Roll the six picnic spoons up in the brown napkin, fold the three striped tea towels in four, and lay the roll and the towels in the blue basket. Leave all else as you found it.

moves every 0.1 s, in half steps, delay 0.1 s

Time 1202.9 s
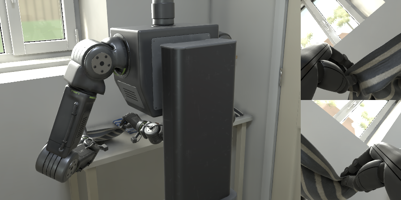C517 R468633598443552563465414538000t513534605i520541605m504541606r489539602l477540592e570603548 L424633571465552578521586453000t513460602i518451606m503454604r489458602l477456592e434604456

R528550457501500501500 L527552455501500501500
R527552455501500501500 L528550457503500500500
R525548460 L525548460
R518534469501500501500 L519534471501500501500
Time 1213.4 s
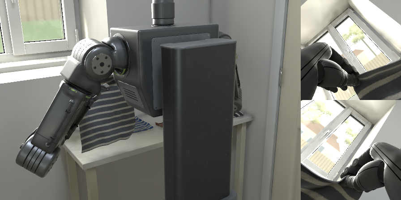C517 R475562589438538569475407528000t513534605i520541605m504541606r489539602l477540592e580593559 L431562562462537585515593466000t512464605i518456606m502461606r489462602l476460592e423597453

hold
hold
hold
hold
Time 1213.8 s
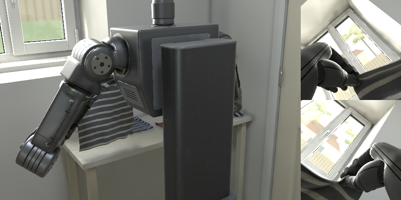C517 R475562589438538569475407528000t513534605i520541605m504541606r489539602l477540592e580593559 L431562562462537585515593466000t512464605i518456606m502461606r489462602l476460592e423597453

hold
hold
hold
hold
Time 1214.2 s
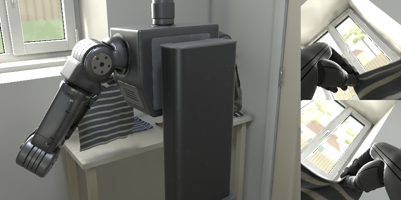C517 R475562589438538569475407528000t513534605i520541605m504541606r489539602l477540592e580593559 L431562562462537585515593466000t512464605i518456606m502461606r489462602l476460592e423597453

hold
hold
hold
hold
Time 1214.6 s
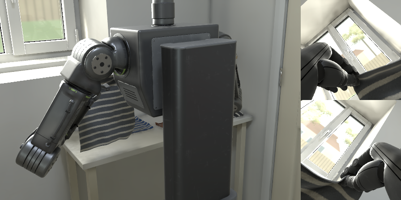C517 R475562589438538569475407528000t513534605i520541605m504541606r489539602l477540592e580593559 L431562562462537585515593466000t512464605i518456606m502461606r489462602l476460592e423597453

hold
hold
hold
hold
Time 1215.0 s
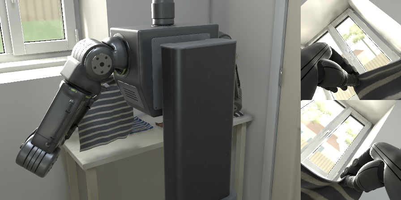C517 R475562589438538569475407528000t513534605i520541605m504541606r489539602l477540592e580593559 L431562562462537585515593466000t512464605i518456606m502461606r489462602l476460592e423597453

hold
B494500500
B482500500
B471500500
